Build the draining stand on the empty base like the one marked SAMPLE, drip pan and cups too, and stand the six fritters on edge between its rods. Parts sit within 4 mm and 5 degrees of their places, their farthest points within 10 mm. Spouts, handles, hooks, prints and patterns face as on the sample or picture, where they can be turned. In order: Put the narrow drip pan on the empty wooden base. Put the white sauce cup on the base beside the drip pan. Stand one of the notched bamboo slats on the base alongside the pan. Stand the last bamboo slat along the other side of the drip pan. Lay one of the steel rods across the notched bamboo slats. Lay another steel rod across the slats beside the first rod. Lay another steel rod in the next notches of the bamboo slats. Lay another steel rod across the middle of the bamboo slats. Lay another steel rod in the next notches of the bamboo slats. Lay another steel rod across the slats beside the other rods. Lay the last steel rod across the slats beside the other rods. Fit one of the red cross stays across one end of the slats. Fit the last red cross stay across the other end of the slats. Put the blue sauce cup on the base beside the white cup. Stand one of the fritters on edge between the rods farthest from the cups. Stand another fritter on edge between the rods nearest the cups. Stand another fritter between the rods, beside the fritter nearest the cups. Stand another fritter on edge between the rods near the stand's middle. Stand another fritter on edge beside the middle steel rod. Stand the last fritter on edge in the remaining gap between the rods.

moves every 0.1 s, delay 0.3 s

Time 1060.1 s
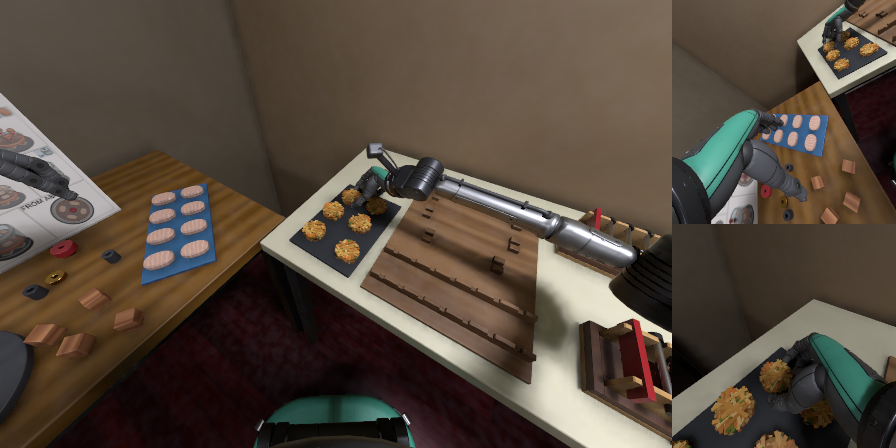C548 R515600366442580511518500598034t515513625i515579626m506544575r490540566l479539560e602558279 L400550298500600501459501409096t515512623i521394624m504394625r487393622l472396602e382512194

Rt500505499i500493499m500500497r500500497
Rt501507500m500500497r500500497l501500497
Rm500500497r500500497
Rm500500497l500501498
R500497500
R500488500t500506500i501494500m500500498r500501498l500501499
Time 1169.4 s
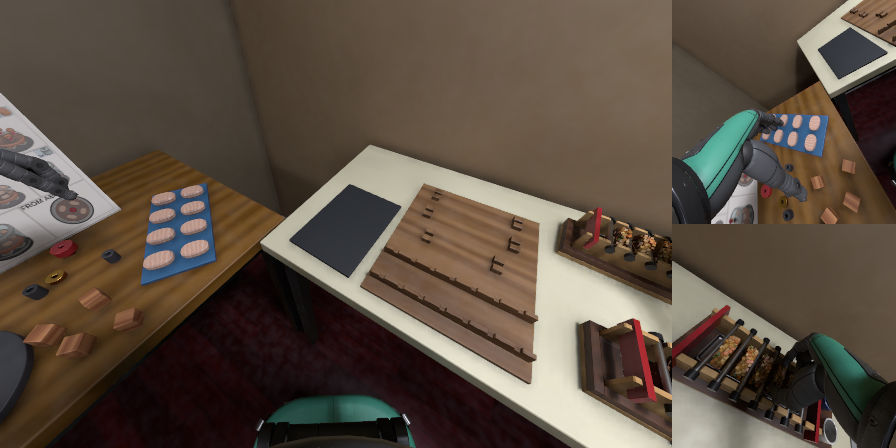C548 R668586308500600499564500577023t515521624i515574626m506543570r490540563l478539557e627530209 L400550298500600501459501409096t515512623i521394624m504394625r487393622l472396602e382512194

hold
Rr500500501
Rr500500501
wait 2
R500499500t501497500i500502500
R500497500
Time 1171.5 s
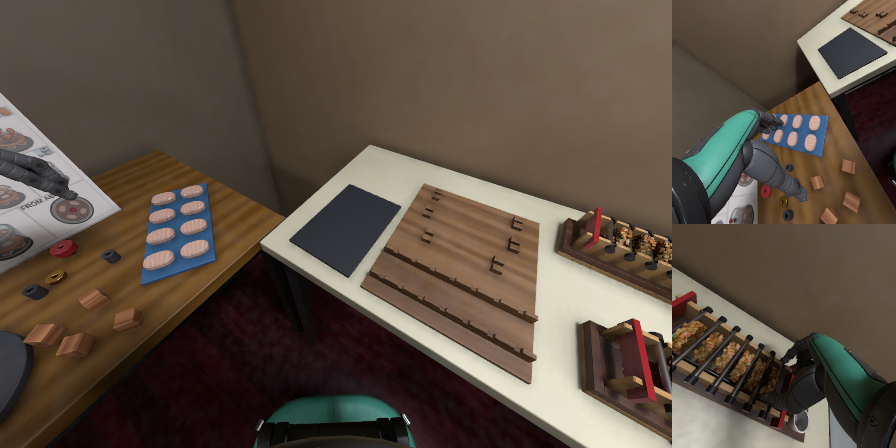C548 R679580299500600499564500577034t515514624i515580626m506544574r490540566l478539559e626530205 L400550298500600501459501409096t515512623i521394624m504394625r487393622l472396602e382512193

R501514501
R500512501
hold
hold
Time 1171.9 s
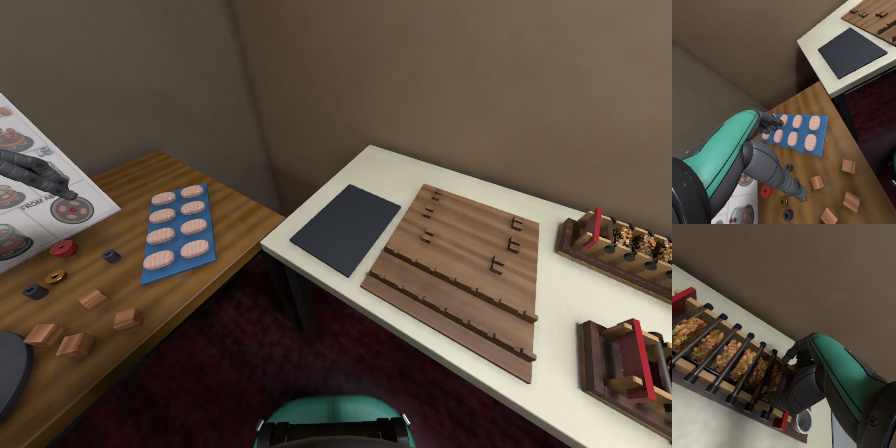C548 R680584300500600499564501577034t515514624i515580626m506544574r490540566l478539559e626530206 L400550298500600501459501409096t515512623i521394624m504394625r487393622l472396602e382512194

hold
Rt500506500i500495500
hold
Ri500495500
Rt500504500i500494500
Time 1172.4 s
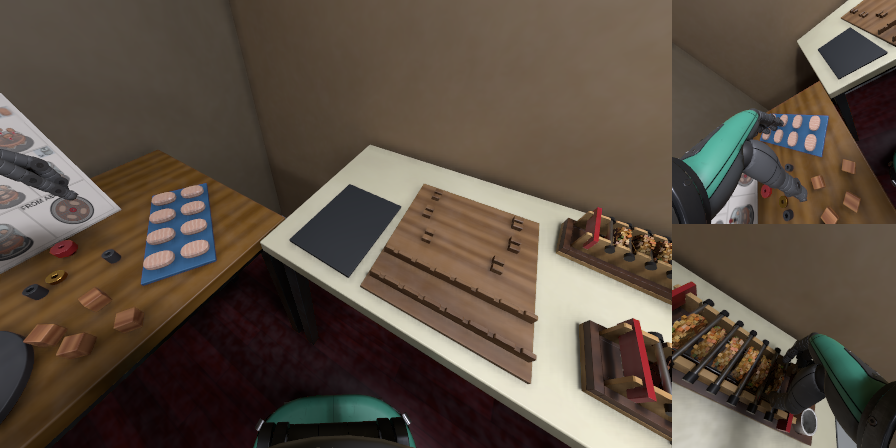C548 R679585300500600499564500577034t515514624i515580626m506544574r490540566l478539559e626530206 L400550298500600501459501409096t515512623i521394624m504394625r487393622l472396602e382512194

R500500500t500503500
Rt500499500i500499500
Rt500502499i500497499m500500499r500500499l501500499
Rm500500498r500500498l501500498
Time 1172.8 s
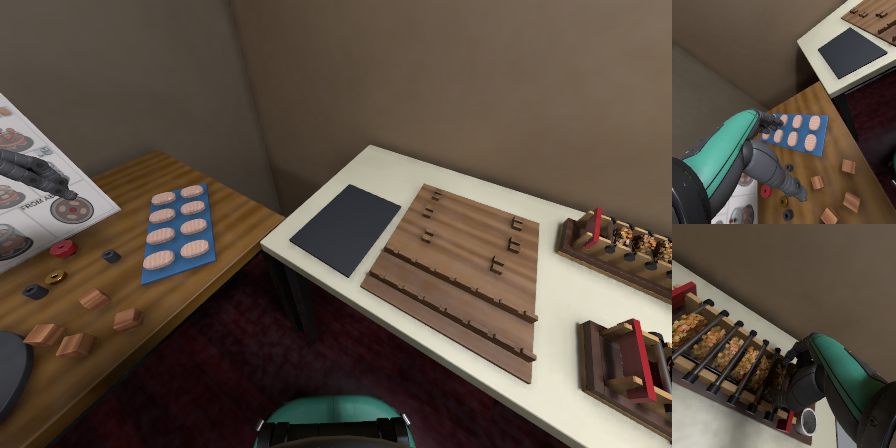C548 R679585300500600499564500577025t515520624i515574626m506544574r490540566l478539559e626530206 L400550298500600501459501409096t515512623i521394624m504394625r487393622l472396602e382512194

Rt500503500m500500497r500500497
Ri500498500l500500498
hold
hold
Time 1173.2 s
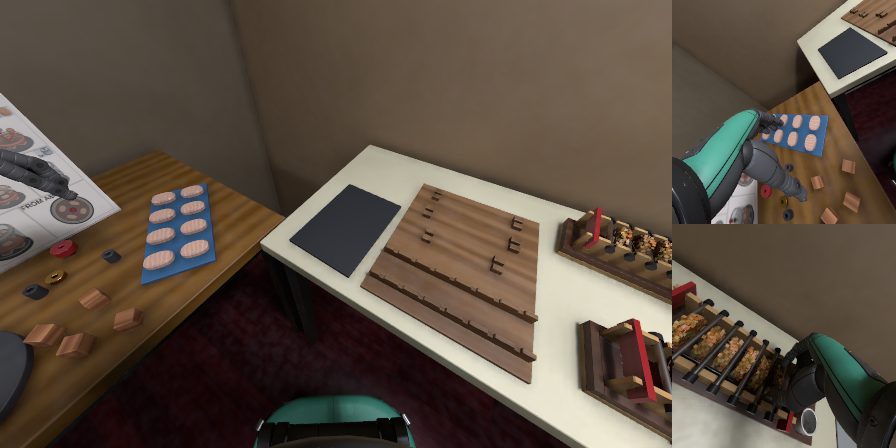C548 R679586300500600499564500577022t515521624i515571625m506544572r490540565l479539558e626530206 L400550298500600501459501409096t515512623i521394624m504394625r487393622l472396602e382512194

Rt500502500i500497500r500501499
Rt500503500
R499500499
R499500498i500497499
R499500498
Ri500498500r500500501
Rm500500501l500500501
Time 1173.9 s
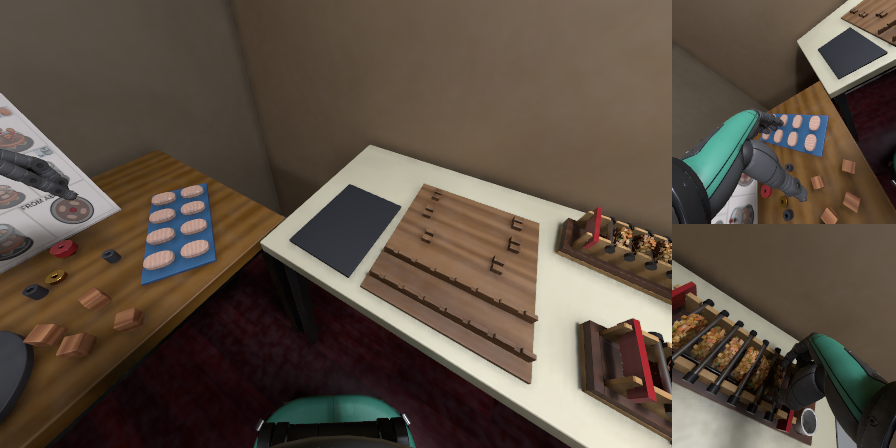C548 R679585300500600499564500577020t515522624i515570626m506544571r490541562l479539557e626530205 L400550298500600501459501409096t515512623i521394624m504394625r487393622l472396602e382512194

Rt500501500i500499500
Rr500500501
R500501499i500499500
Ri500500501m500500499r500500499l500500499
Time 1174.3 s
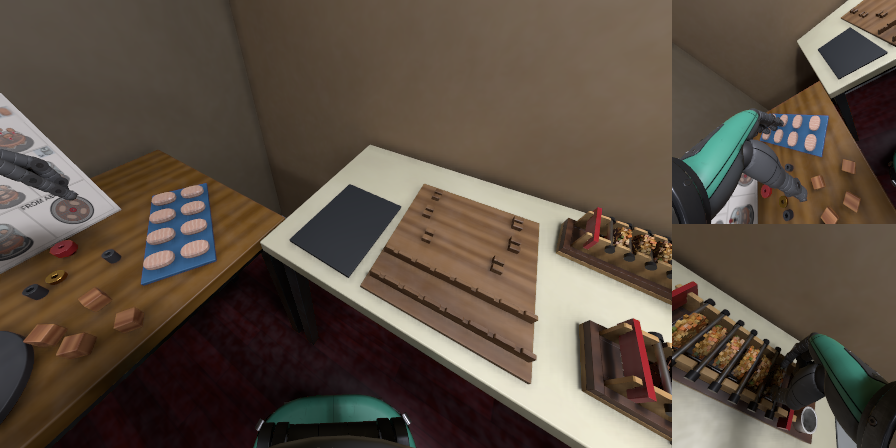C548 R679585299500600500564500577019t515523624i515570626m506544571r490541563l479539557e626530205 L400550298500600501459501409096t515512623i521394624m504394625r487393622l472396602e383512194

Rt500499500i500501500r500500499
Rt500498500i500502500
Rt500497500i500502500
Rt500496500i500503500
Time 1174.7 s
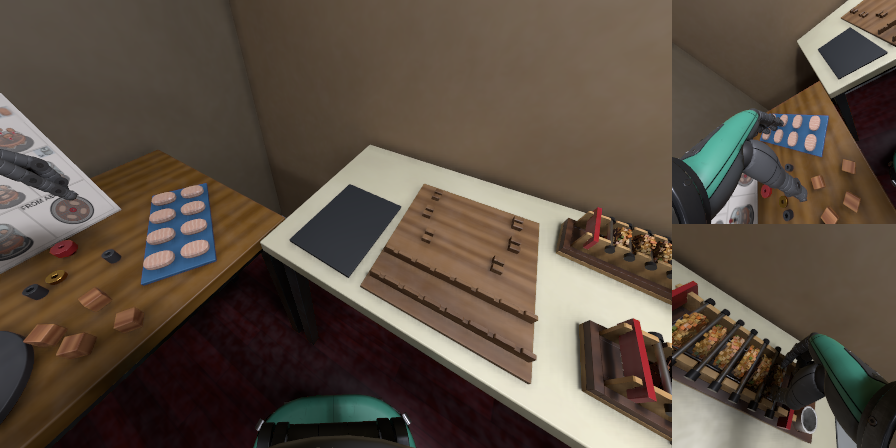C548 R679585299500600500564500577020t515523625i515571626m506544571r490541563l478539557e626530205 L400550298500600501459501409096t515512623i521394624m504394625r487393622l472396602e383512194

Rt500493500i500506500m500500502r500500501l500500501
Ri500505500r500500502l500500502
Rm500500503
Rt500500499r500500502l501500502
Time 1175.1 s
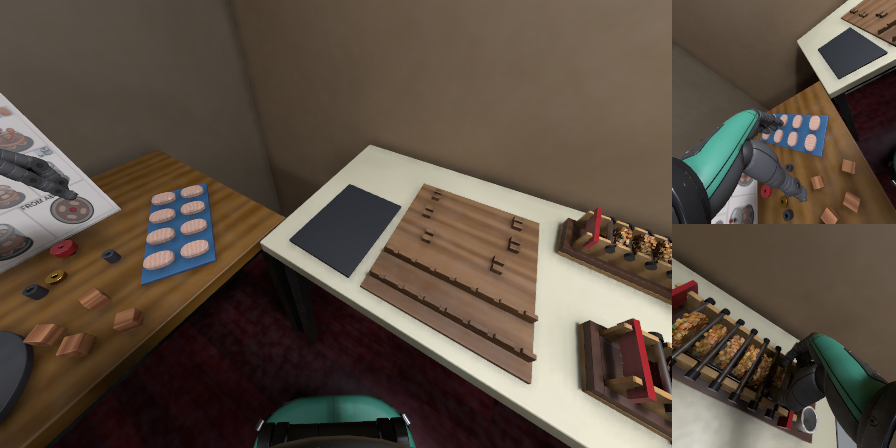C548 R679586299500600499564501577026t515518625i515574626m506544571r490541563l478539557e626530205 L400550298500600501459501409096t515512623i521394624m504394625r487393622l472396602e382512194

Rt500501500
Rm500500501
Rt500501500
Rt500501500
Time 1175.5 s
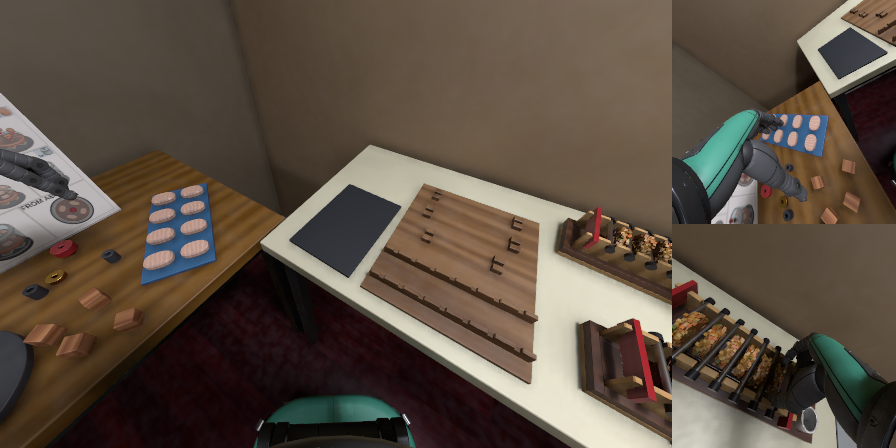C548 R679586299500600499564500577031t515515624i515578626m506544574r490541565l479539559e626530205 L400550298500600501459501409096t515512623i521394624m504394625r487393622l472396602e382512194

hold
hold
hold
R500499500t500497500i500502499
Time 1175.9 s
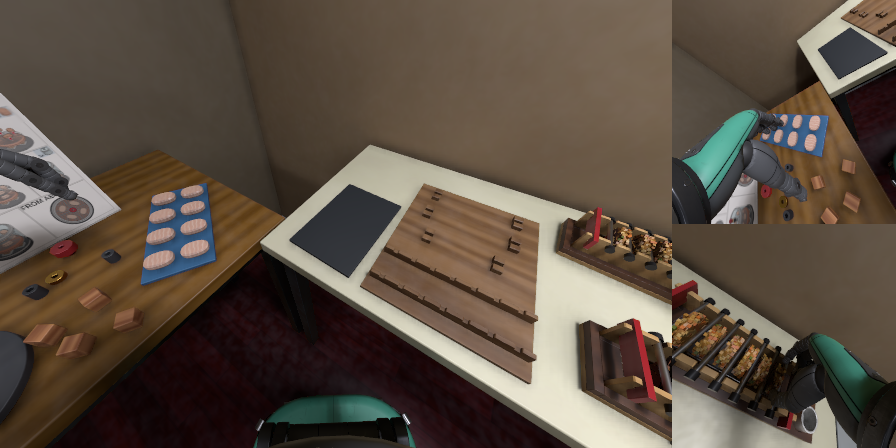C548 R679586299500600499564500577030t515516624i515578626m506544574r490541566l479539559e626530205 L400550298500600501459501409096t515512623i521394624m504394625r487393622l472396602e382512194

R500497500t500492500i500508499
R500489500t500486500i500513500e500503499
R501481500t500483500i500517500
R504471503t500482500i500514501
R509466506t500484498i500515498
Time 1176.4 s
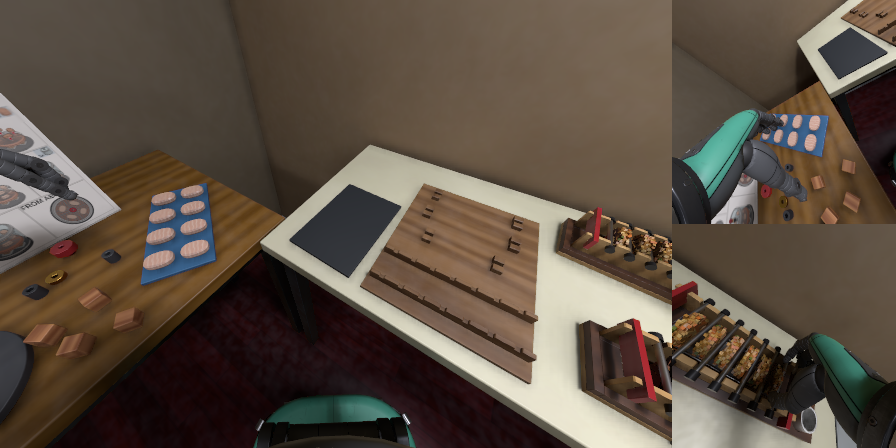C548 R679585299500600499564501577037t515512624i515582625m506544574r490541566l479539559e626530205 L400550298500600501459501409096t515512623i521394624m504394625r487393622l472396602e382512194

R516461512
R522460515t500496499
R524461516
R523464515
